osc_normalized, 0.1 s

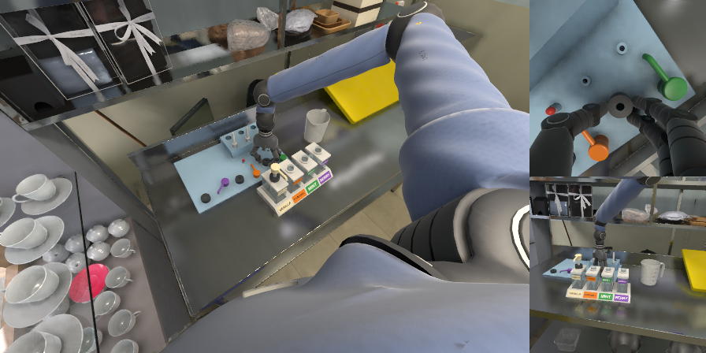R 730 -302 34, 0 0 -100, -55 -83 0, 33, tips 0 -26 177, 15 32 178, -15 26 178. Head -24 53. Camera 125 -37 797, 54 -24 -80, -40 -92 0

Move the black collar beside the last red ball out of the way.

[0.000, 0.000, 0.000, 0.000, 0.000, 0.000, 0.53, 0.000, -0.008, 0.001, 0.000, 0.007, 0.000, 0.000, 0.006, 0.000, 0.000, 0.000]
